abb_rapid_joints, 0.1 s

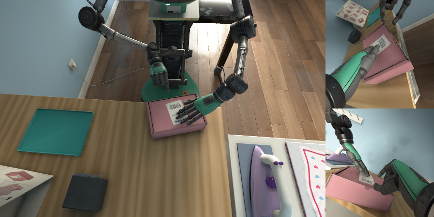R joints 49 42 -87 113 -47 -57 112, 504 -13 920, 71 32 -63, 64 7 76, 13, tips 16 26 124, 15 65 126, 6 43 74, -10 40 66, -21 39 59. L joints 49 24 -35 65 71 -73 -56, 582 134 858, 2 -2 -100, -34 94 -3, 30, tips 55 -104 74, 27 -144 96, 8 -154 101, -19 -144 99, -40 -122 85. Torso joints 293. Base. Camera 941 2 1551, -47 -4 -88, -6 100 -2
T_ROB_R: MoveAbsJ [48.7,42.2,-87.0,112.6,-47.1,-57.0,111.6], vmax, fine, tool0;
T_ROB_R: g_MoveTo 12.8;
T_ROB_R: Set_thumb [16.1,26.4,124.2];
T_ROB_R: Set_index [15.1,65.4,125.7];
T_ROB_R: Set_middle [5.9,43.0,73.8];
T_ROB_R: Set_ring [-9.7,40.3,65.5];
T_ROB_R: Set_little [-21.4,39.3,59.4];
T_ROB_L: MoveAbsJ [49.1,24.0,-34.8,65.2,70.9,-72.5,-55.7], vmax, fine, tool0;
T_ROB_L: g_MoveTo 30.3;
T_ROB_L: Set_thumb [55.0,-103.7,74.4];
T_ROB_L: Set_index [26.9,-143.9,96.3];
T_ROB_L: Set_middle [8.0,-154.1,101.0];
T_ROB_L: Set_ring [-19.0,-143.7,99.2];
T_ROB_L: Set_little [-40.4,-122.4,85.4];
Set_torso [292.9];
Set_base [0.0,0.0,0.0];

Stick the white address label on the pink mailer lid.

T_ROB_R: MoveAbsJ [48.6,51.8,-86.3,121.0,-46.5,-55.9,112.2], vmax, fine, tool0;
T_ROB_R: g_MoveTo 11.5;
T_ROB_R: Set_thumb [15.2,27.9,124.3];
T_ROB_R: Set_index [14.9,65.2,125.7];
T_ROB_R: Set_middle [5.7,43.1,74.0];
T_ROB_R: Set_ring [-9.8,40.2,65.3];
T_ROB_R: Set_little [-21.0,39.5,59.3];
T_ROB_L: MoveAbsJ [50.6,23.1,-36.6,62.7,68.3,-73.2,-53.4], vmax, fine, tool0;
T_ROB_L: g_MoveTo 15.4;
T_ROB_L: Set_thumb [55.3,-103.4,74.3];
T_ROB_L: Set_index [27.2,-143.7,97.1];
T_ROB_L: Set_middle [-3.6,-137.6,116.0];
T_ROB_L: Set_ring [-21.1,-144.2,95.7];
Set_base [0.1,0.1,0.0];
